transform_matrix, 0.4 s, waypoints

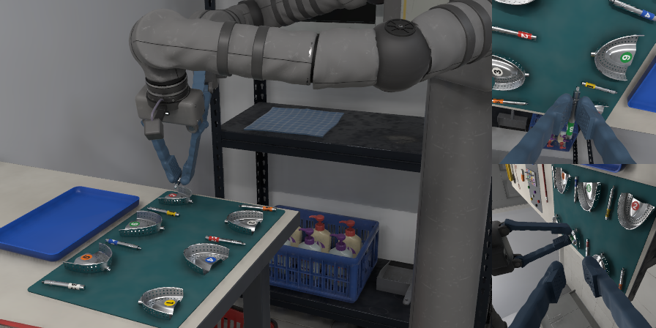R 563 -96 1000, 43 75 -50, -25 -43 -87, 22. L 646 18 938, -15 -26 -96, 72 -69 8, 5. Camera 958 945 1323, -40 -85 -36, -90 44 -3
right matrix: 0.866 -0.246 0.435 0.563 -0.500 -0.432 0.751 -0.096 0.003 -0.868 -0.497 1.000; gripper: 0.022
left matrix: 0.677 0.721 -0.147 0.646 0.678 -0.689 -0.258 0.018 -0.287 0.075 -0.955 0.938; gripper: 0.005

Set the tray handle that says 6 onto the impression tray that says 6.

right matrix: 0.865 -0.253 0.434 0.564 -0.502 -0.436 0.747 -0.096 0.001 -0.864 -0.504 0.999
left matrix: 0.433 0.867 -0.247 0.600 0.753 -0.498 -0.430 -0.032 -0.496 0.000 -0.868 0.964; gripper: 0.000
